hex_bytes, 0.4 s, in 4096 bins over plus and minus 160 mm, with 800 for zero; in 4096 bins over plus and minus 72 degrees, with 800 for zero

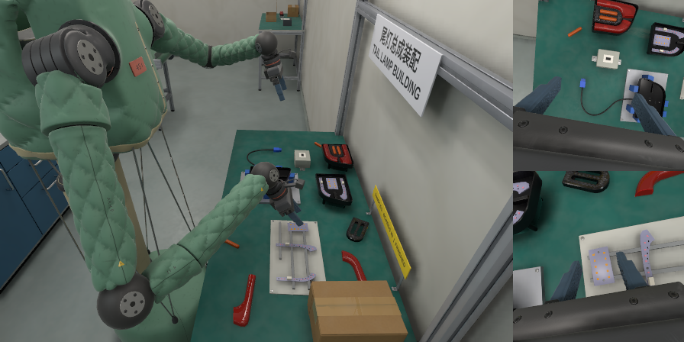R 144 747 772, 57 82 0, 0 0 -100, 55. L 112 494 1259, 35 93 -5, -14 0 -99, 110. Base. Camera 1616, 0 58 81, 100 0 0

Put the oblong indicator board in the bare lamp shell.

7BD7F486B7FE80B80C806800800800800800800000800800800
